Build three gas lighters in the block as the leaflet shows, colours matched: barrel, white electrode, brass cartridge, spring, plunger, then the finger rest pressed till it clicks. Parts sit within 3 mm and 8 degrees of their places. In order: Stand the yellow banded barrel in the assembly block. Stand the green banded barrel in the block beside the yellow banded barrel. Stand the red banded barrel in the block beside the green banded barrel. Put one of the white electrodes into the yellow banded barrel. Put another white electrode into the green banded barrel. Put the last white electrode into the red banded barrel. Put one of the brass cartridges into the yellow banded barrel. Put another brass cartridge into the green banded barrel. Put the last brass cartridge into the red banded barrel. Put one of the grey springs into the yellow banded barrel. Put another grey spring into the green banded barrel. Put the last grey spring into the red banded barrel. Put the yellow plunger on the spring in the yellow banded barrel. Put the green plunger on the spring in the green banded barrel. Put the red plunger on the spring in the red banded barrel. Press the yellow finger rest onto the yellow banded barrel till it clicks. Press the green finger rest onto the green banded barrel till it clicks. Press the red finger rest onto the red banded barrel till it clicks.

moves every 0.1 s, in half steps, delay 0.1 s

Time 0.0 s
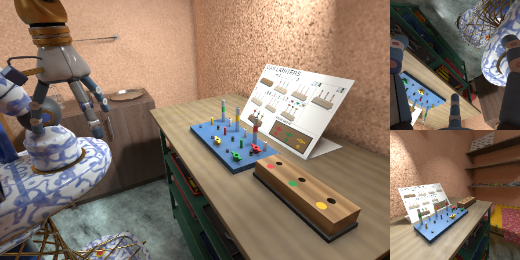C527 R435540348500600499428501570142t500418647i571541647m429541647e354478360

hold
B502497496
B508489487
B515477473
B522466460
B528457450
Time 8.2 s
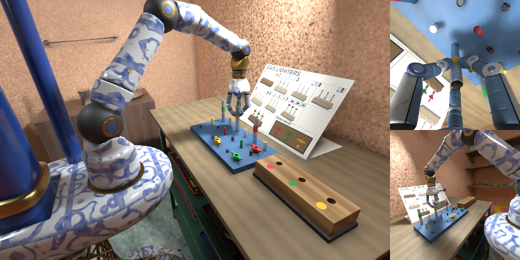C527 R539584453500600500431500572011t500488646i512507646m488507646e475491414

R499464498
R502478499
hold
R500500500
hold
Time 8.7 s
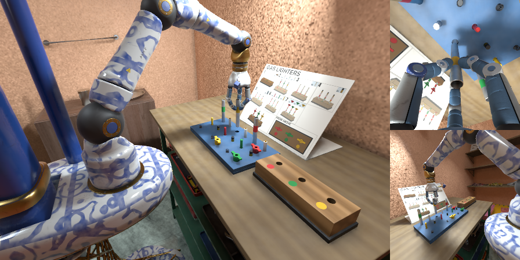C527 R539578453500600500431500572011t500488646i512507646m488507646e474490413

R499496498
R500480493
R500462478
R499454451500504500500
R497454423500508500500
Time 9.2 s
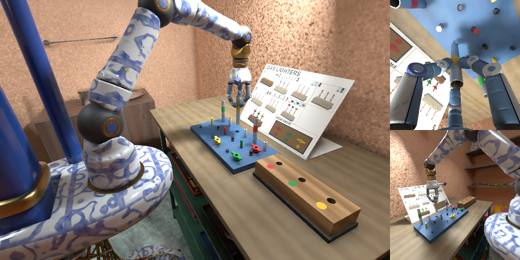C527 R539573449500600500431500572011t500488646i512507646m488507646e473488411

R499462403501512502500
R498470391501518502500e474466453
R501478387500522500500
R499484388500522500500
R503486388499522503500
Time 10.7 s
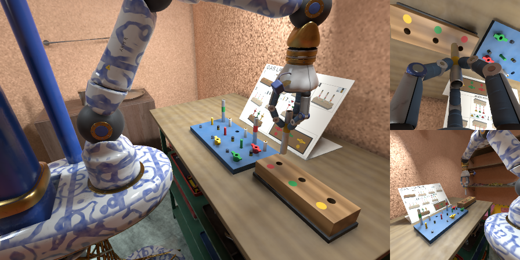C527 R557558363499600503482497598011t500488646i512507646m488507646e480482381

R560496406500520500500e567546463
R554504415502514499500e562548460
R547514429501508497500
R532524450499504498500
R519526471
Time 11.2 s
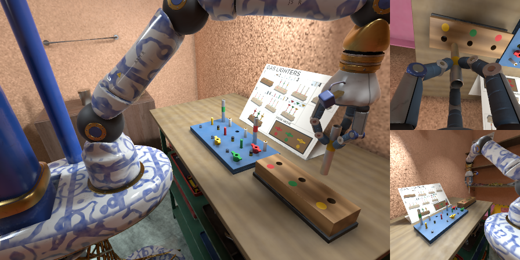C527 R569559343499600503493497600011t500488646i512507646m488507646e494492373

R508518487
hold
hold
hold
hold
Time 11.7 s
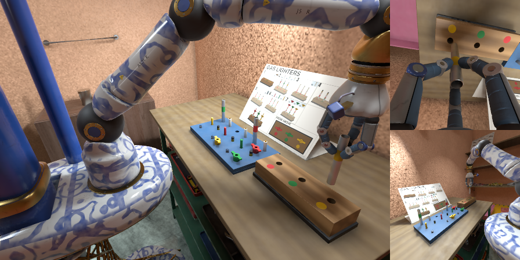C527 R571562341499600503493497600011t500488646i512507646m488507646e497495371

R503512498
R507526496
R508532495
R506532494
R506532494
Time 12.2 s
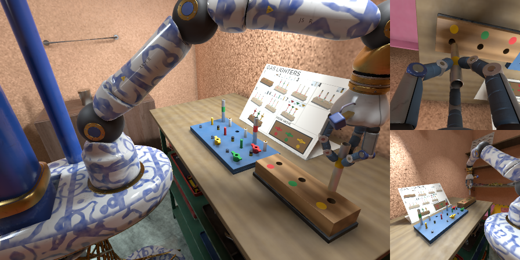C527 R572568340499600503493497600011t500488646i512507646m488507646e498497370

R507530496
R503522498
R500516500501500497500
R500510500
R500508500
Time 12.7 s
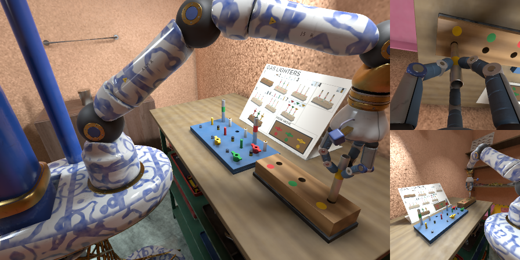C527 R573574339500600503493497600011t500488646i512507646m488507646e500499370

R500508500
R500510500
R500516500
R500524500
R500528500t500512494i481490488m517489489
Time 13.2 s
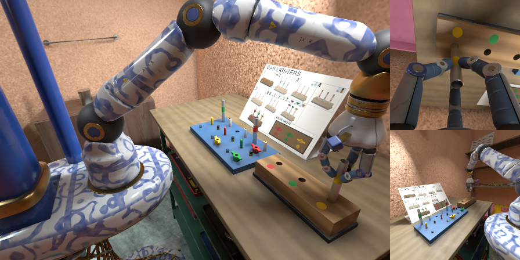C527 R573577339500600503493497600011t500488646i512507646m488507646e500499370

R498528501
R500526500
R500526500
R500520500
R500510500
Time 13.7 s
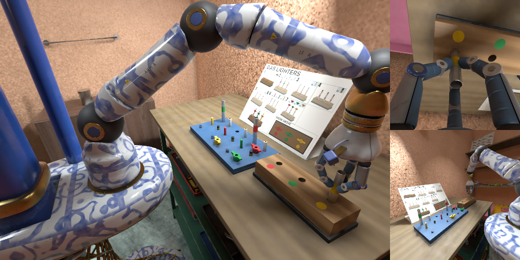C527 R573585339500600503493497600011t500488646i512507646m487507646e502501370

R500504500
R500500500
Ri482489489
hold
Rt500510495i487492492m514492492
R500500500t500503499i495497498m505497498
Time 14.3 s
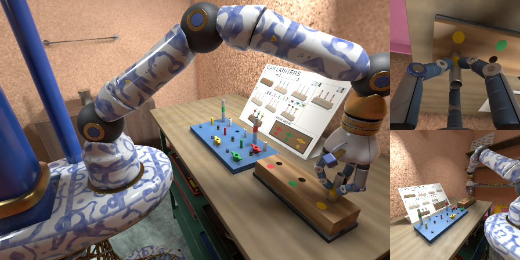C527 R573586339500600503493497600011t500488646i512507646m487507646e502501370

R500502500t500499500i500501500m499500500
Rt500499500i501501500m499501500
Rt500498499i501501499m499501499
Ri502501499m498501499
R500496500t500498500
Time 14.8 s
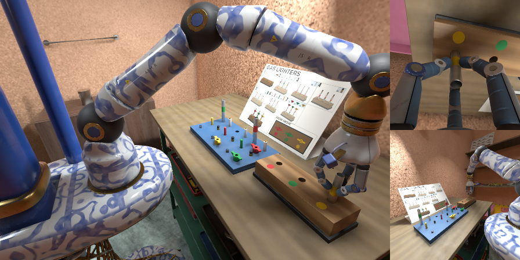C527 R573586339500600503493497600016t500485646i514508646m485508646e502501370

R500480500e500498507
R500458500t500498500
R498432501i501500501m500500501
R496414505
R489416531t500499501
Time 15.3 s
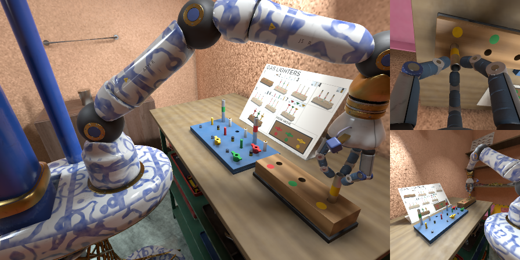C527 R573575339500600503493497600020t500483646i516509646m484509646e501499371

R479432564t500496501i503502500m498502500
R471456588499500503500t500491501i507505500m493505500
R467474600i507504500m493505500
R465488604t500494500
R465496604e456472550
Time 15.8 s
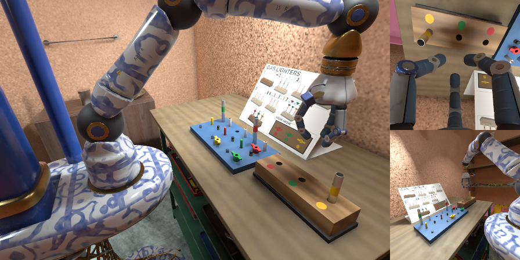C527 R567562359500600503493497600034t500474647i522513647m478513647e491489379

R465500604498500501500e460478548
R466500606e460482541
R465502607e462484537
R465502604
R466502606
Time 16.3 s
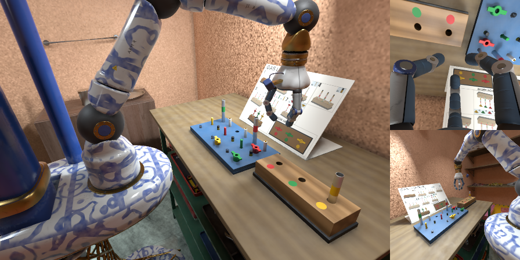C527 R558562387500600502493498600038t500473647i523513647m477514647e479483390

R465502604
R466502606500500500500
R466502606
R465502604
R465502604e480506539
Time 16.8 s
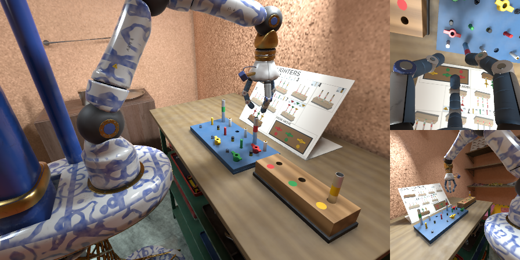C527 R549563415500600501493499600038t500473647i523513647m477514647e471481398

R465502604498500501500
R466502606
R466502606
R465502604
R465502604
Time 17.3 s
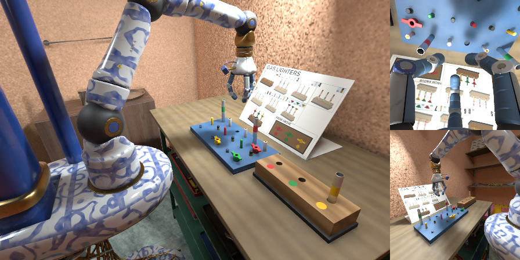C527 R538563446500600500494500600038t500473647i523513647m477514647e467484411

R466504606
R467508603500500500500
R466512598e497536550
R471518588e497538547
R476524573
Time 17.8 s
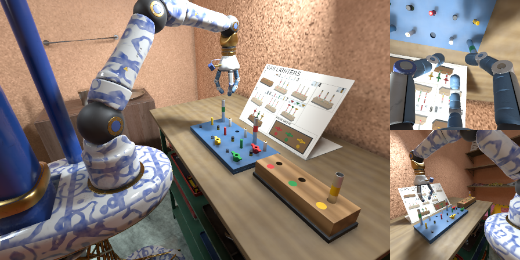C527 R530565471500600500493500600038t500473647i523513647m477514647e466491421

R483528551
R490528528
R496518512
R499508503
hold
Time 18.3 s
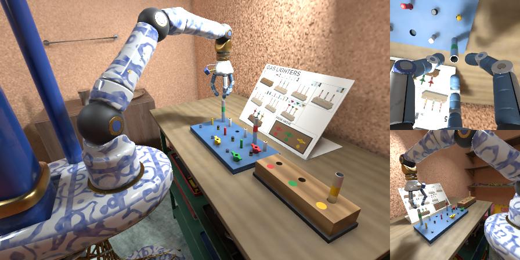C527 R527572480500600500494500600038t500473647i523513647m477514647e466498427

hold
hold
hold
R502512499t500503499i497499499m503498499
R503526498t500507498i492496497m508495497
R504536499t500505500i496498500m504498500
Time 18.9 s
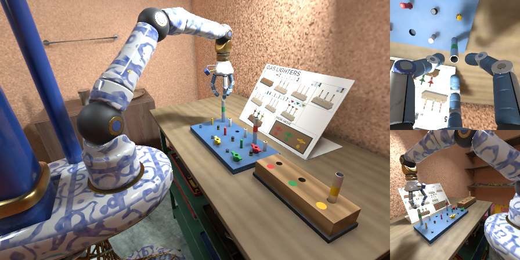C527 R527572480500600500494500600037t500473647i523513647m477513647e466498427

R502538499t500504499i495497498m505497498
R499538498t500500501i501500501m499501501
R500536500
R500532500
R500526500t500502500i500500501m500499501
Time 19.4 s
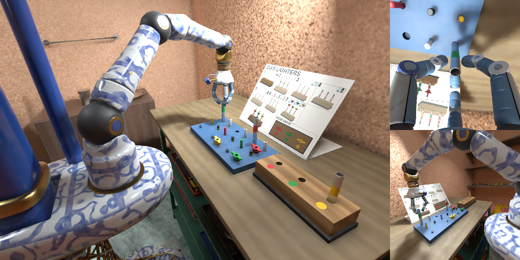C527 R528582480500600500493500600026t500478646i518510646m482511646e467500429

R500516500t500508500i494497501m506496501
R500508500t500507500i495497500m505497500
Rt500504498i494497497m506497497
Rt500502500i498499500m502499500
Rt500504500i497498500m504498500
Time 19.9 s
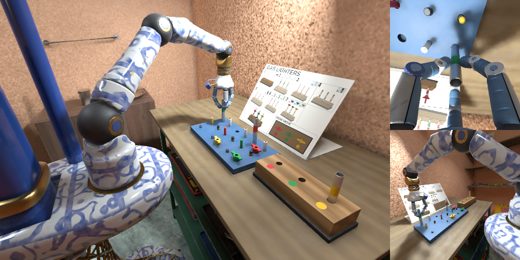C527 R528586480500600500493500600016t500485646i514508646m486508646e468501430

Rt500503499i497498499m504498499
R500496500t500507496i490494494m510494494
R500490500t500512493i484491489m516491489
R499478498
R499470498i486492491m514492491
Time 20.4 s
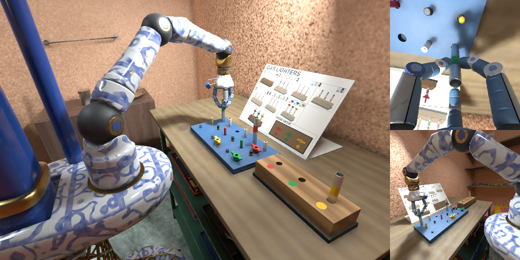C527 R528585480500600500493500600011t500487646i512507645m488507645e468500429

R500464500
R500464500i486492492
R500476500
hold
hold
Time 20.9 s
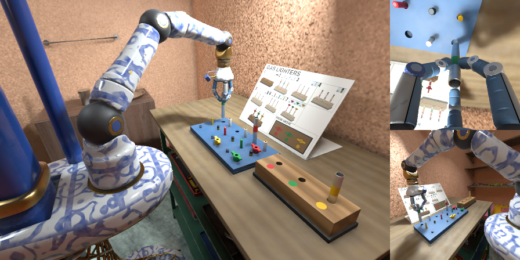C527 R527578480500600500493500600011t500487646i512507645m488506645e467499428

hold
R501482490
R502464477
R500454450e483462473
R502458422
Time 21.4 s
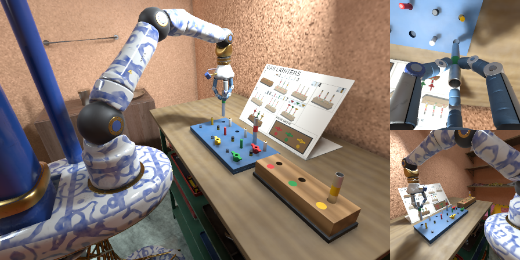C527 R528574478500600500494500600011t500487646i512507645m488506645e467496426

R501466403
R504476392
R503484388
R503488388
R508490387
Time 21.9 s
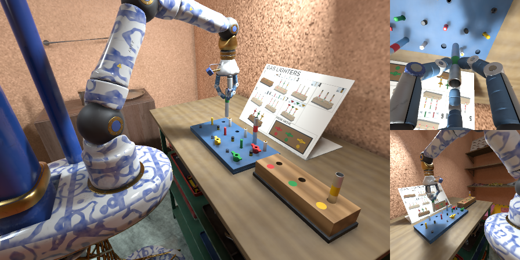C527 R528566453500600501493499600011t500487646i512507645m488506645e461483412

R512492390497500499500
R514492390e492480458
R520492391e496484464
R525492393
R533492393
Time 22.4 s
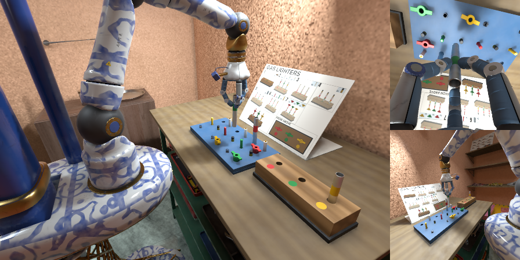C527 R532564424501600500493500600011t500487646i512507645m488506645e459475398

R538492394
R543492398
R548494402497500499500
R553494401
R556494403
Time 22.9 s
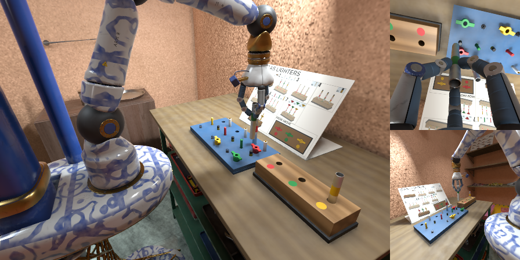C527 R544562393500600500493500600011t500487646i512507645m488506645e467476390

R559494404e554524491
R560498408e557530489
R558504410e558532483
R552510416
R543516431
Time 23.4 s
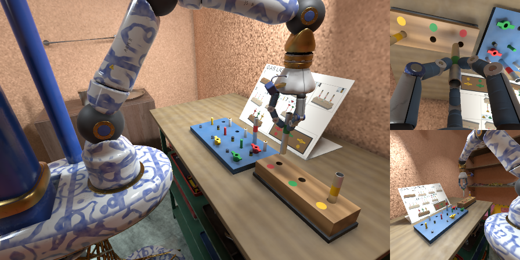C527 R558562371500600499493501600011t500487646i512507645m488506645e480482387

R532524453
R519528474
R507518488
R502506496
R500500500499500498500
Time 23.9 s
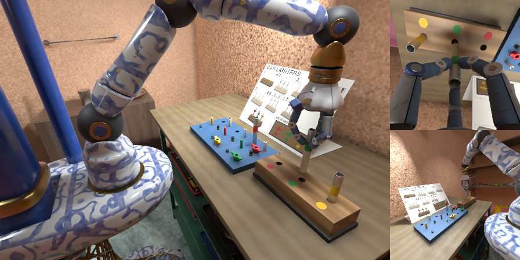C527 R565567359500600499493501600011t500487646i512507645m488506645e489488383

hold
R498500501
R500508500
R502518499499500498500
R502524499
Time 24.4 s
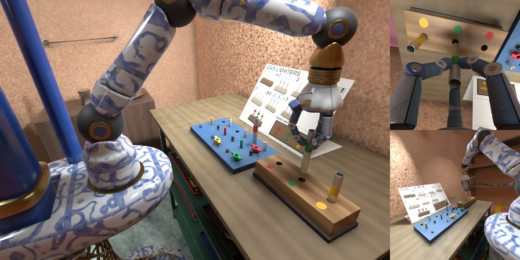C527 R565569359501600499493501600011t500487646i512507645m488506645e489488384

R500522500
R500518500
R500514500
R500510500
R500508500
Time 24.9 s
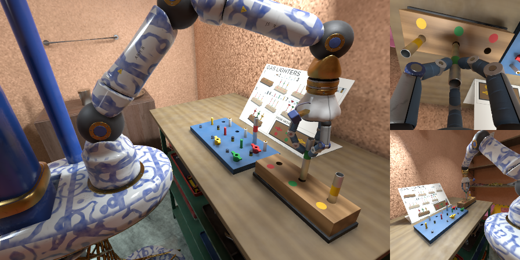C527 R565574359501600498493502600011t500487646i512507645m488506645e490489384

R500508500t500512493i487492492m513493492
R500510500
R500516500
R500524500
R500528500
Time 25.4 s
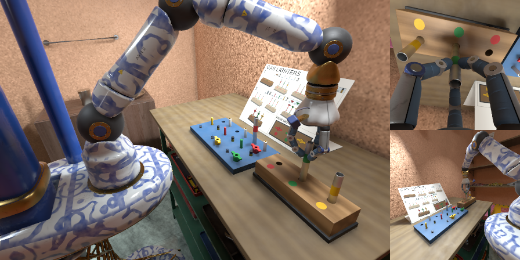C527 R565577359501600498493502600011t500487645i512507645m488507645e490490384

R499528498
R497528499
R500526500
R500518500
R500510500
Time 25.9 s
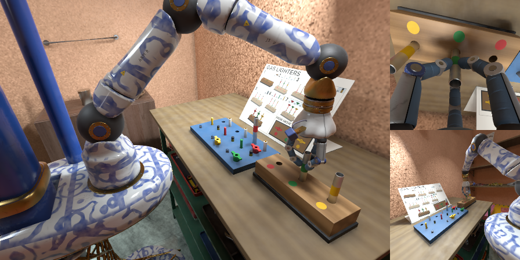C527 R565584359501600498493502600011t500487645i512507645m488507645e493492384

hold
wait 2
R500500500t500506497i493496496m507496496
R500502500t500500501i499500500m501500500
Rt500499500i501500500m499500500
Rt500499500i501501500m499501500
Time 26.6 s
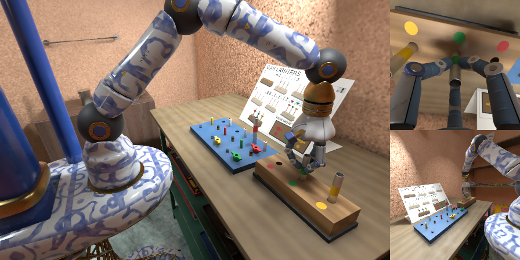C527 R565586359501600498493502600012t500486645i513507645m488507645e493492384

Rt500498499i502501500m498501500
R500496500
R500480500e494496506
R500456500t500498500i502501500m498501500e489490505
R501430502t500497501m498501500
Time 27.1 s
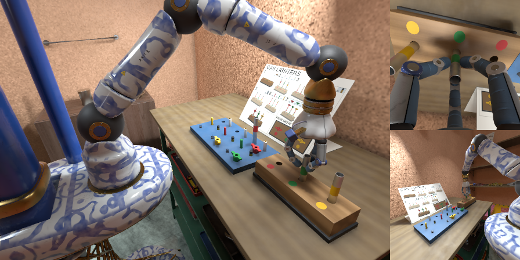C527 R565583359501600498493502600018t500484645i515509646m485508646e493492385

R499412506t500497501i502501501m498502501
R492418536t500497501i502501501m498501501
R484436570t500496501i504502501m496502501
R480458594t500492500i506504500m493504500
R477478604501500502500t500493500
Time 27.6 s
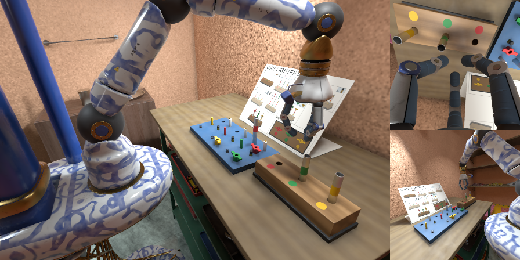C527 R563564369502600498493502600026t500479646i518510647m482510647e485486386

R476494609e471492540
R477500611i502501500e477498541
R477504611504500502500e479500538
R476508609
R476512606
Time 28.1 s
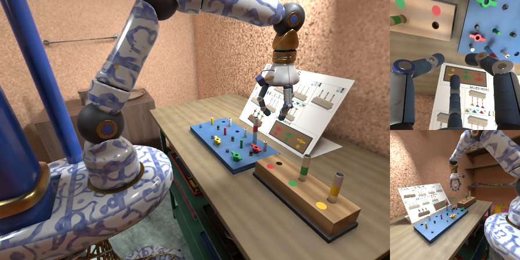C527 R556563401501600500493500600038t500473646i523513646m476514646e476484398

R478514602501500502500
R480520594
R484526578
R490530554
R494530530
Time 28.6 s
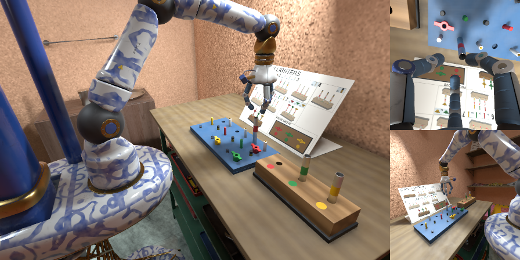C527 R552568422500600500493500600038t500473646i523513646m476514646e474486405

R496520512
R498506504
hold
hold
R501512497t500502500i498499500m502499500
R501526497i498499499m503498499
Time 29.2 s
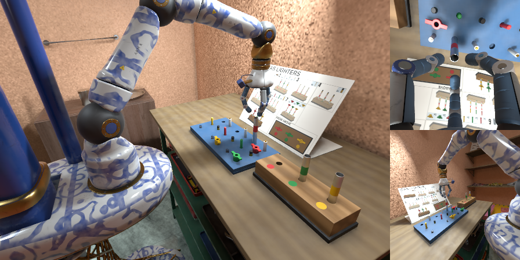C527 R551572425500600500493500600038t500473646i523513646m476514646e475487407

R500536500t500506498i492495497m508495497
R500538500t500503500i497498500m503498500e506512513
R500538500t500503499i497498499m503498499
R499538498t500507498i492496497m508496497
R499532498t500499501i502501501m498501501
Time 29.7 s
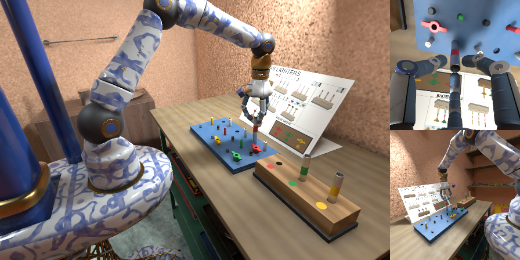C527 R551581425500600500493500600027t500477646i518510645m481511645e476489409

R500524500t500501500i498499500m503499500
R500516500t500497502i504502503m497502503
R500508500t500505501i497498502m503498502
Rt500510501i493496501m507496501
Rt500502500i497498499m503498499
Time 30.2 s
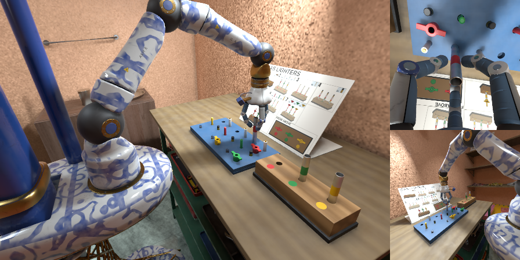C527 R551587425500600500493500600024t500479646i517510646m483510646e478491410

Rt500508496i489494494m512493494
Rt500512493i484490490m517490490
R500496500t500514493i483490490m517490490
R500490500
R500480500t500512494
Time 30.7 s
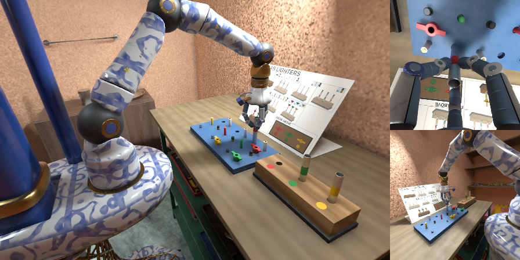C527 R551586425500600500493500600011t500486645i512506645m489506645e478491410

R500470500
R500464500
R500464500
R499476498
hold
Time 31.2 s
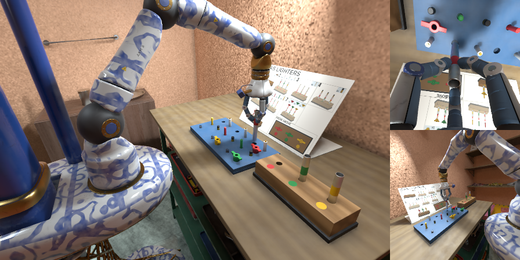C527 R551579425500600500493500600011t500486645i512506645m489506645e476489408

R500498500
hold
R499496498
R500480493
R502462482
R507452455
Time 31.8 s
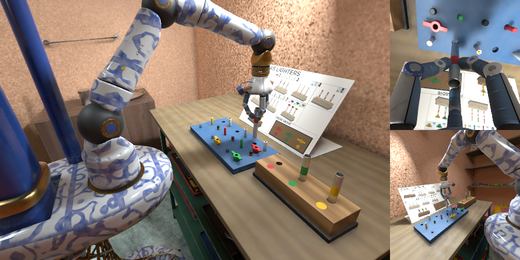C527 R551576424500600500493500600011t500486645i512506645m489506645e475488407

R508450428
R513456406e494480466
R513466396499500498500
R513478391
R513484389
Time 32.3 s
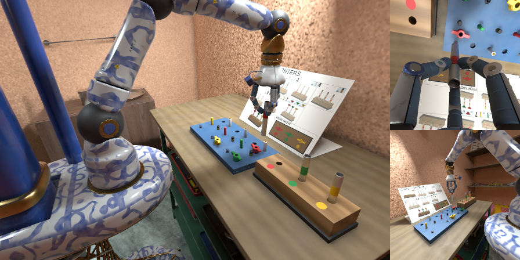C527 R554564402501600500493500600011t500486645i512506645m489506645e474482397

R512496397
R511508414
R508520440499500498500
R506526465
R502518484
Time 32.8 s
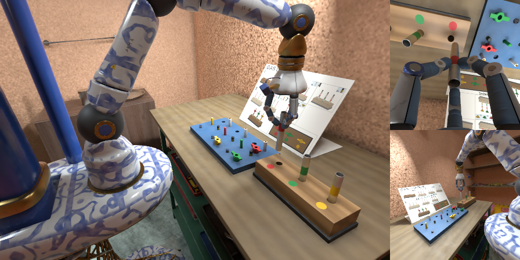C527 R556565381501600500493500600011t500486645i512506645m489506645e478482390

hold
hold
hold
R501510502
R501520502
